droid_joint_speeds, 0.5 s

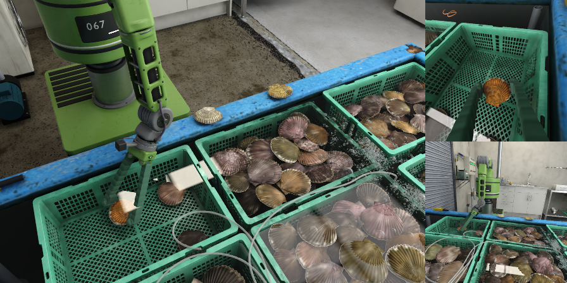R joints -4 89 84 -104 36 -10, 655 -140 324, 27 -55 -79, -90 -44 0, 88. Torso joints 40. Camera 1275 -131 1222, -61 30 -73, 45 90 0

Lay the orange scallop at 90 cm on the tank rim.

[-0.12, -0.31, 0.29, 0.16, 0.01, -0.05, 0.39, 0.000]
